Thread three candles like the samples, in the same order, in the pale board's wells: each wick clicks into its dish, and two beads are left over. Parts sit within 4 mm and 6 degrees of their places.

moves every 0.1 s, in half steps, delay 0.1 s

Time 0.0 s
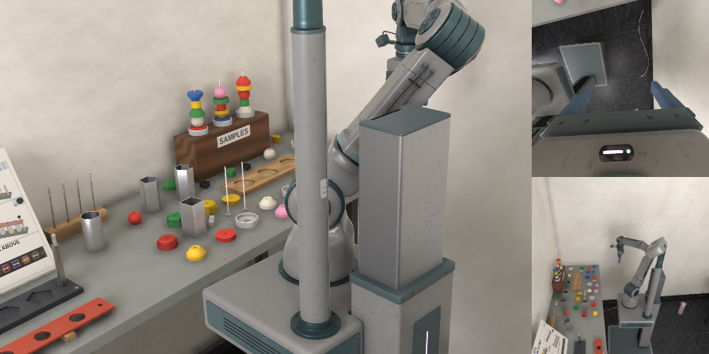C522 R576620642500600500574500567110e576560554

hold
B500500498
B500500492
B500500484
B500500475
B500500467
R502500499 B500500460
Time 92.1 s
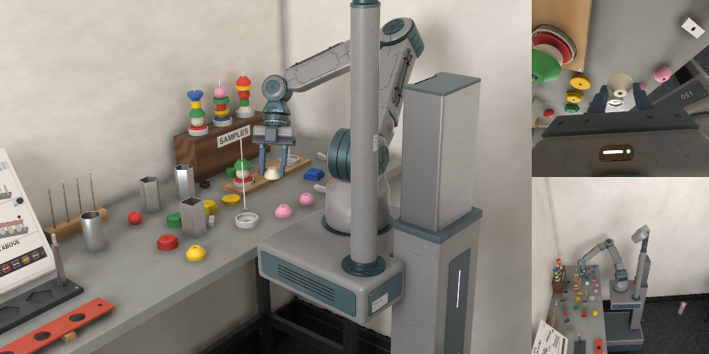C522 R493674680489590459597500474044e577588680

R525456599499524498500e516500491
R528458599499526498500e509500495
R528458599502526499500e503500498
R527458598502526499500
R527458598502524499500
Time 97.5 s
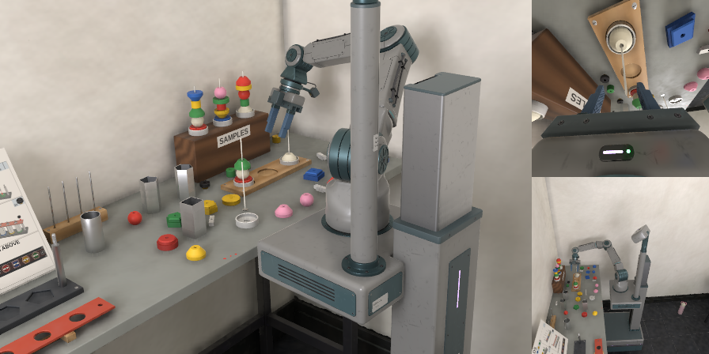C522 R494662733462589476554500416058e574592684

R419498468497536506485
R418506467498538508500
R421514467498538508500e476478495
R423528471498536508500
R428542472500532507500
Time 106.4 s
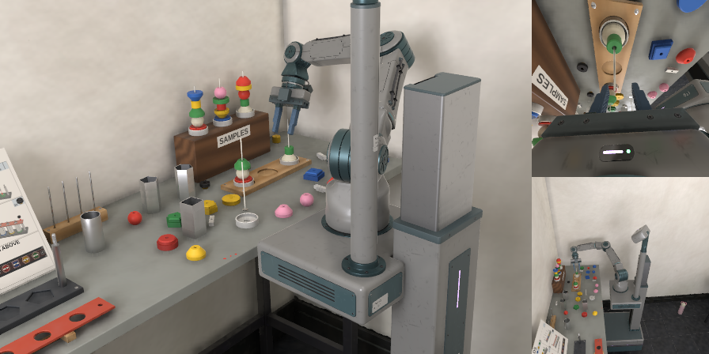C522 R501659726476588458587501451041e573597687

R488440419510470494500
R498438418511470496500
R507440417512470497512
R517440418512470497500
R523440420512470497500e524446442
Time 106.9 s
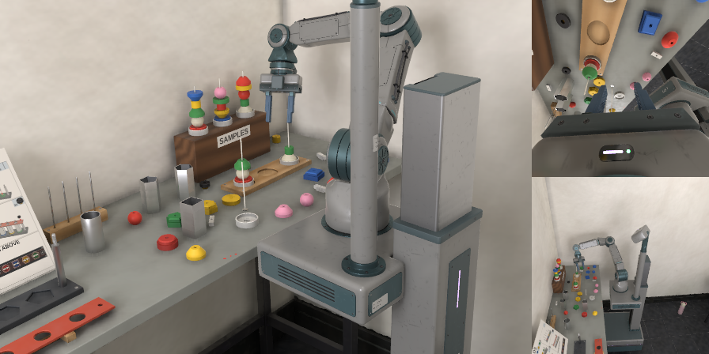C522 R499645707489592463596501473049e575580676

R527440424512472497500e529452439
R532444428511474498500e531460438
R529454442509478499500e527470447
R520466456506484499500
R516478472503488501500
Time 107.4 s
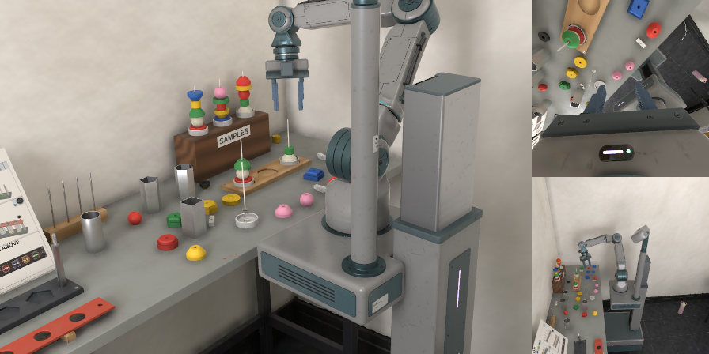C522 R506630687499596473600500499053e582568660

R511486482500492500500
R507490489500496500500
R502494492
hold
R500498500500500500500
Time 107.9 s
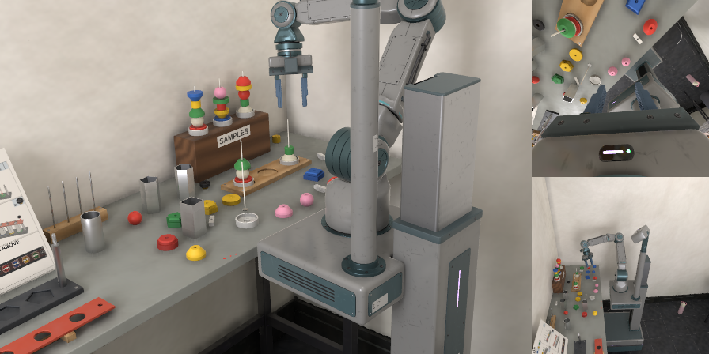C522 R509627683501597474600500504053e584566655

hold
hold
hold
R500496500501498502500
R496484498505494504500
R493468495510488506500e497480474
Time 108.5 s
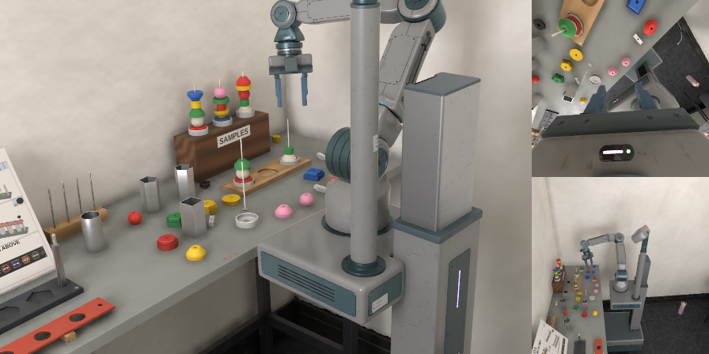C522 R508626683501597475600501505053e584565655

R485452490516480507500e491466457
R479438484519474510500e486456444
R473428477523466508500e481452432
R465422467526458505500e471448422
R452424456527452503500e460446415
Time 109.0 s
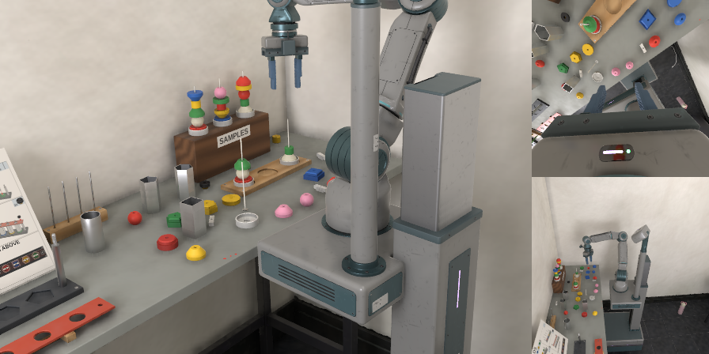C522 R503612679498600491596504528053e582557643

R439430447528446500500e446444411
R428444440526438494500e432448410
R417462433522434487500e417454414
R409484431518432483500e405462421
R404506431513430479500e396470433
